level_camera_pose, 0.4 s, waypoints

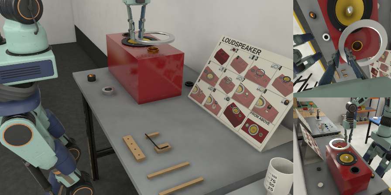R -39 276 1068, 0 100 0, 92 0 40, 22. Base. Camera 549, 0 47 88, 100 0 0
R490569517500600500592500540022 B500500500

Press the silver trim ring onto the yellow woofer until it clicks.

R480570540500600501592500540000
